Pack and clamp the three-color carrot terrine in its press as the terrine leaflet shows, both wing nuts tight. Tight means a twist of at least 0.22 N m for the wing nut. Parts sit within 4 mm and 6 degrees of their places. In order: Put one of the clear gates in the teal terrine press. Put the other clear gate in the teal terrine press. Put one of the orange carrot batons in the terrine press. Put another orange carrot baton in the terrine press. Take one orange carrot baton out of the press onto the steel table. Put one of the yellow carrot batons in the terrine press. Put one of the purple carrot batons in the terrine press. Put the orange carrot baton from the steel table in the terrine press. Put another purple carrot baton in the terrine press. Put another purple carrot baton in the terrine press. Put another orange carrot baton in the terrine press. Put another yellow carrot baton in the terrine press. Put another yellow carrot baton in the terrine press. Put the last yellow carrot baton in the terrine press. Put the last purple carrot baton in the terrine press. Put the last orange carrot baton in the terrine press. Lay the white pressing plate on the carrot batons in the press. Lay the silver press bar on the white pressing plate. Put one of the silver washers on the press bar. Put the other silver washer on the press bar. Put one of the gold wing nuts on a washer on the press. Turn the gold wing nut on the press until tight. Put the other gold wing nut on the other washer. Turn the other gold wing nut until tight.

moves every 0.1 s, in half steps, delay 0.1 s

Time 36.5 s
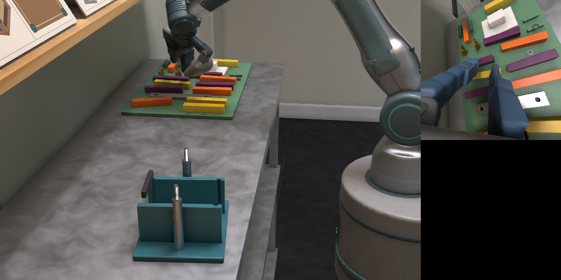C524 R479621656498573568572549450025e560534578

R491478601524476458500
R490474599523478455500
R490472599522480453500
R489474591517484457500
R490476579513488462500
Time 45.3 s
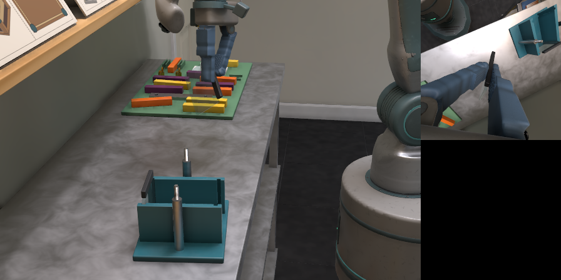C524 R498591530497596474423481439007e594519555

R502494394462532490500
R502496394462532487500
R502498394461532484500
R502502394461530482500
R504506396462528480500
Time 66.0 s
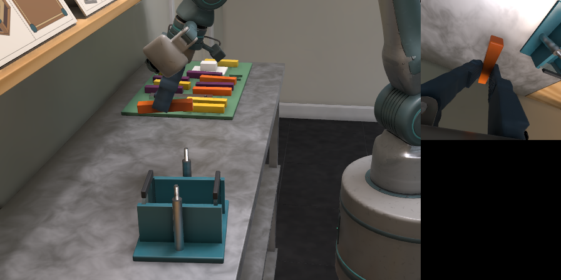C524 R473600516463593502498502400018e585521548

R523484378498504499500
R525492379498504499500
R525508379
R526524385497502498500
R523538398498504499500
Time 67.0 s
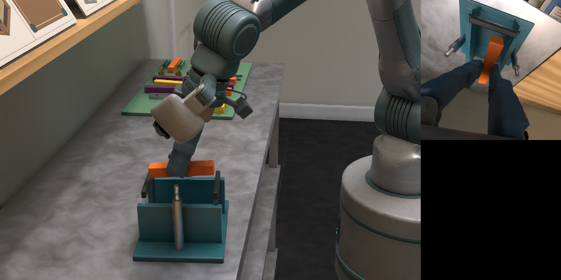C524 R483609466466594503492501400018e576529526

R502498501
hold
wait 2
R503496502
R505496504
hold
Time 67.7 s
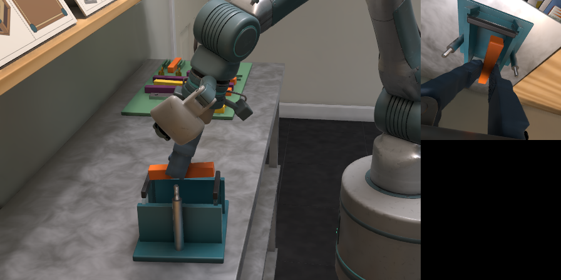C524 R483609466466594503492500400018e575529525

hold
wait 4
R504504501498498499500
R504512501498496499500
R504512501
R503510500
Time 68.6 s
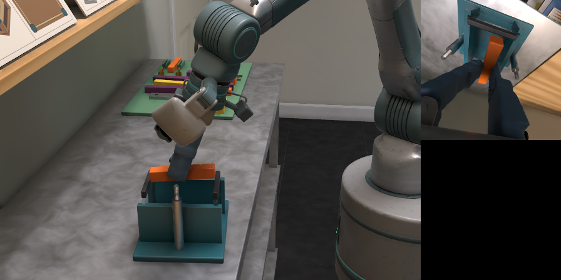C524 R484611466466594502494500400018e576529526

R499504502
R495500503
R496498502500500503500
R500500500499500507500
R502500501500500510500
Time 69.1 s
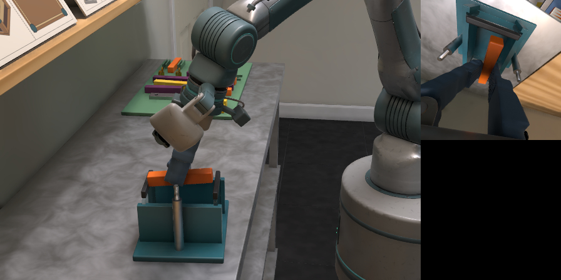C524 R483613466466594502494500400018e575530525

R502500501501500511500
R504502501501500508500
R506504499501500506500
R506510499
R504514501
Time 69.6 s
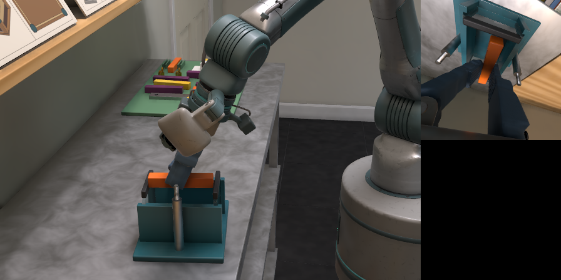C524 R483614466459591502494500400018e577529526

R503520502
R503526502
R503540500
R503550500499500502500
R503554500
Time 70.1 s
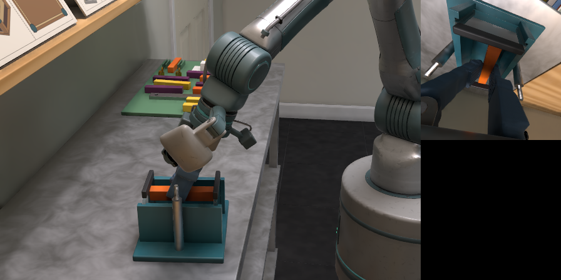C524 R483622466458591502494500400018e576530524

R504550501
R504538501
R502524501
R502510501
hold
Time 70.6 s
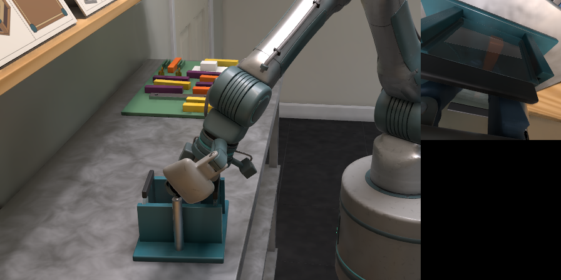C524 R483634466458591502494500400018e573532522

hold
R504496501500500500510
R503498500500500500506
hold
hold
hold
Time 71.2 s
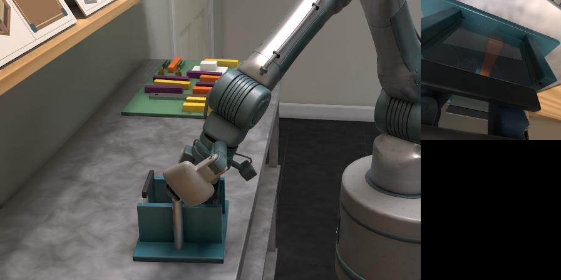C524 R483635466458591502494500400025e572532521

R503496502
R503494502
R506482499500502500500
R510472497500504500500
R511468499
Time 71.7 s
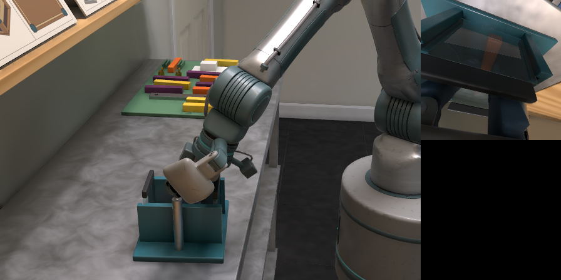C524 R484633465458591502493499400024e573532522

R506474502502500501483
R503484510510500500500
R502492517518500499500
R503494525532500498500
R505494535544500497500
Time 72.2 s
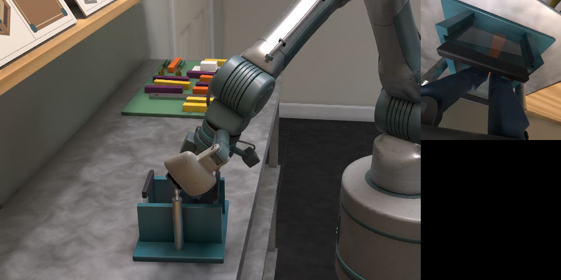C524 R484629468458590512493509401004e574531522

R505492535544500497500
R506494531538500497500
R504506521527502498500
R503518510513502500500
R502520501499500502500
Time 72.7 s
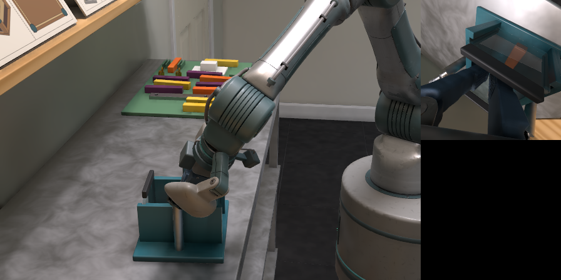C524 R485630475461583540493541409004e570537513

R503512493486500502500
R503506487475500503500
R501504483469500503500
R501502480466500504500
R502502478468498502500
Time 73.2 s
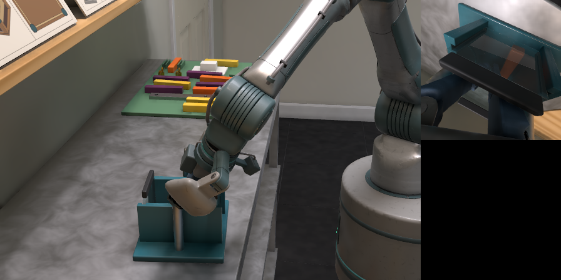C524 R485633472459588524492523403004e571535516

R501502483472498500500
R500498487476500501500
hold
R502496497
hold
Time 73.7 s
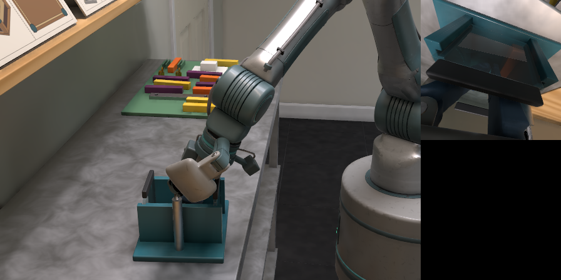C524 R485633469458591506492503400004e574531522

hold
hold
R503496502
R503492505498500499500
R505478507
R505464504499500494500
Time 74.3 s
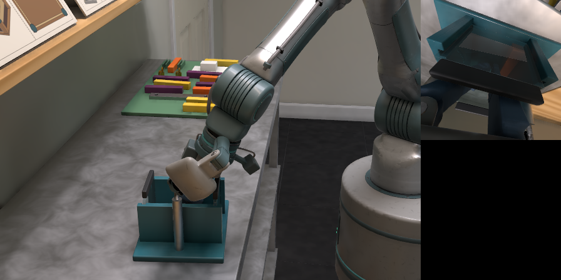C524 R485633469459591506492503400004e574531522

R504450498497500485500
R504440495496500476500
R506430492495500471500
R509428492494502469500
R510440497494500475500
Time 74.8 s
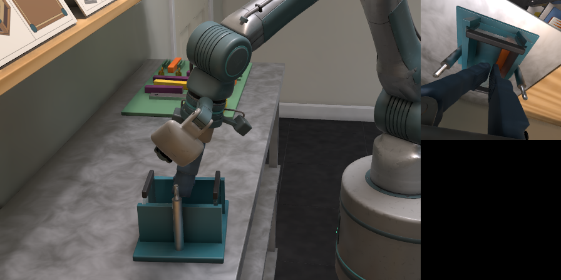C524 R485618468476597503493501400004e573531525

R509454507498500483500
R512454527
R514450550502502497500
R519452582503502500500
R520462603504502501504
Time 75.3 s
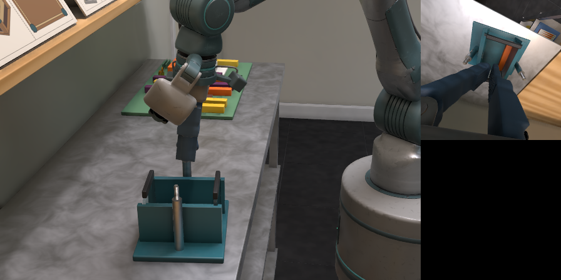C524 R488604475486599502492501400004e572530528

R518476619
R515488625503502500506
R516500628
R514506626503502500504
R514510626
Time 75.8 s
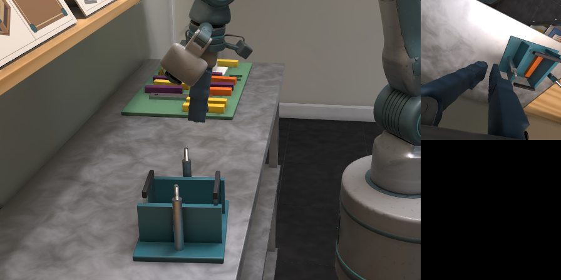C524 R492601508486599503491502400012e585522544

R514514626501502498503
R513516625
R511518627501502498503
R511520627
R511520627502502501503
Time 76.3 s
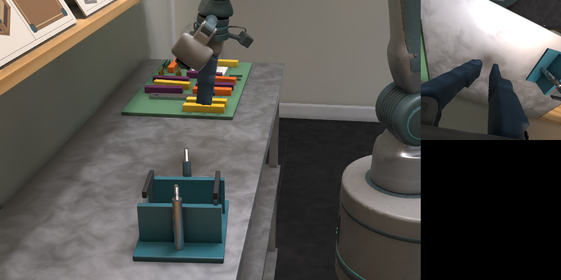C524 R495606542487599503489502401019e594519554

R510520626502502501500
R510520626500502500503
R510522626
R511524627503502500500
R511524627503502500500
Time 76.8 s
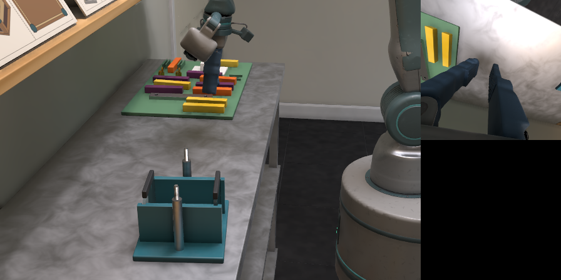C524 R497612576487599502488500401025e595519559

R510522626
R508522624500502500500
R510524626
R510524626503504500500
R508524624
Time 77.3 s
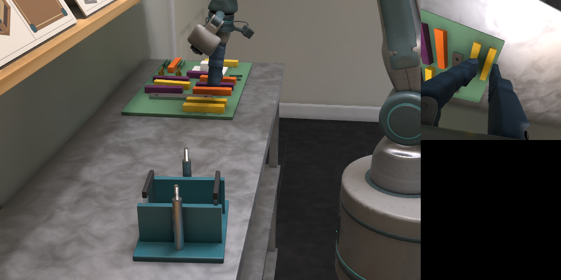C524 R499618610487599501487499401025e588521568

R509522614
R509520602500502500500
R505512573
R504508547
R501502521
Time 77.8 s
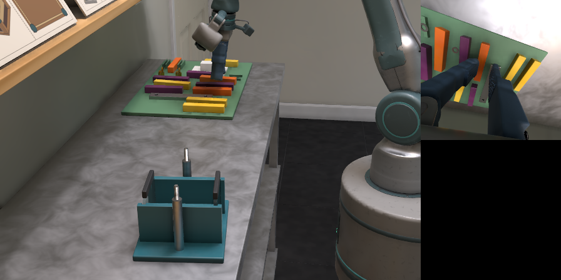C524 R501623636487599501485499401025e580525580

hold
hold
R501498498
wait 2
R501498496
hold
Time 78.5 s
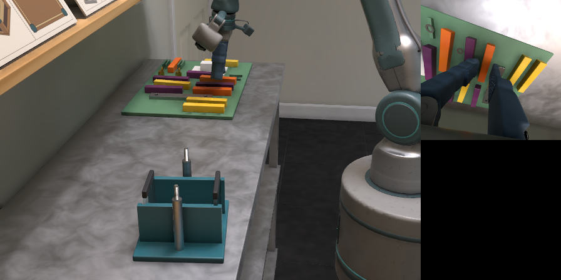C524 R501624638487599502485500401025e579526582

hold
hold
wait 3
R500512497
R498528499
R497540500
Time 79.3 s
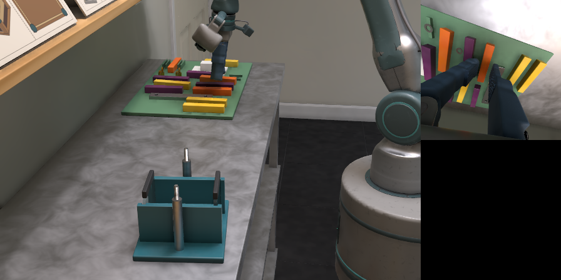C524 R501625637487599502485500401025e579526582

R497542500
R497536500
R497524500
R500512500
hold
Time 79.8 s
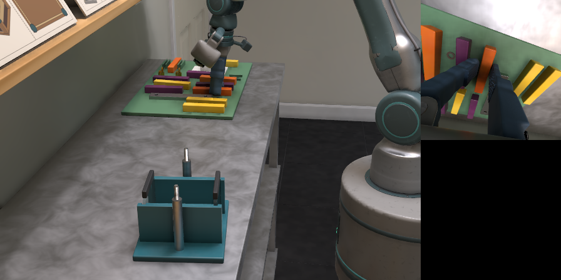C524 R500635638487599502485500401025e575528585

hold
R501496498500498500487
hold
hold
hold
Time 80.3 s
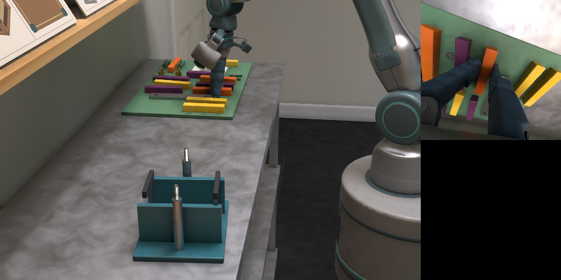C524 R500636638487599502486500401019e575528585

hold
hold
R501480498500500500492
R501462498
R501442498
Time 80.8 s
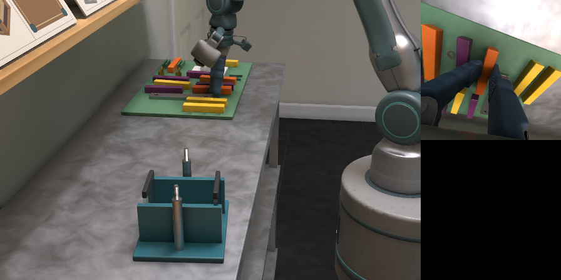C524 R500633638487599502486500401018e575528585

R501434498
R500442490
R499462476503500500500
R497474452
R496478425503500500500
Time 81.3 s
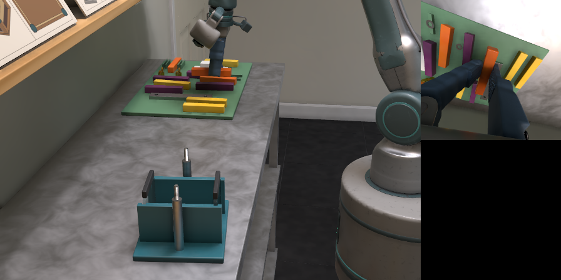C524 R499620635487599503486501401018e580525580

R493476403504498498500
R491474386504498498500
R492472379504498498500
R492472379503498500500
R492474379503498500500
